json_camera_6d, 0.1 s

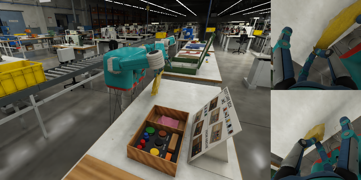R 182 -138 1132, 2 90 43, -92 -15 36, 0, tips 0 -7 124, 76 0 122, 0 6 125, -75 0 122. L 256 -211 1284, 1 90 43, -39 40 -83, 0, tips 0 5 123, 75 0 122, 0 -8 123, -76 0 121. Base. Camera 616, -1 -90 -43
{"right": {"position": [0.182, -0.138, 1.132], "rotation": [-0.389, 0.405, -0.827, -0.921, -0.155, 0.357], "gripper": 0.000, "thumb": [0.000, -0.007, 0.124], "index": [0.076, 0.000, 0.122], "middle": [0.000, 0.006, 0.125], "ring": [-0.075, 0.000, 0.122]}, "left": {"position": [0.256, -0.211, 1.284], "rotation": [0.921, 0.159, -0.356, -0.390, 0.400, -0.830], "gripper": 0.000, "thumb": [0.000, 0.005, 0.123], "index": [0.075, 0.000, 0.122], "middle": [0.000, -0.008, 0.123], "ring": [-0.076, 0.000, 0.121]}, "base": [0.000, 0.000, 0.000]}

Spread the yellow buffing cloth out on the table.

{"right": {"position": [0.197, -0.119, 1.134], "rotation": [-0.389, 0.406, -0.827, -0.921, -0.156, 0.356], "gripper": 0.000, "thumb": [0.000, 0.008, 0.116], "index": [0.075, 0.000, 0.122], "middle": [0.000, -0.015, 0.112], "ring": [-0.076, 0.000, 0.122]}, "left": {"position": [0.271, -0.191, 1.286], "rotation": [0.921, 0.161, -0.355, -0.390, 0.400, -0.830], "gripper": 0.000, "thumb": [0.000, -0.005, 0.116], "index": [0.076, 0.000, 0.122], "middle": [0.000, 0.008, 0.113], "ring": [-0.075, 0.000, 0.122]}, "base": [0.000, 0.000, 0.000]}
